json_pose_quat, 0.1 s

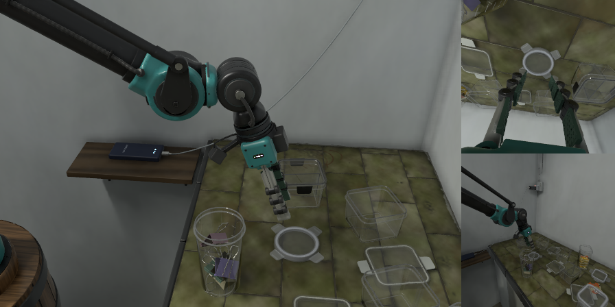R 310 -672 112, 0 -34 -94, 100 0 0, 46. Camera -418 -653 693, 83 9 -55, 11 -99 0
{"arm": {"position": [0.310, -0.672, 0.112], "rotation": [0.122, 0.697, 0.696, -0.121], "gripper": 0.046}}

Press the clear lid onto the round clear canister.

{"arm": {"position": [0.310, -0.677, 0.100], "rotation": [0.125, 0.697, 0.695, -0.123], "gripper": 0.086}}
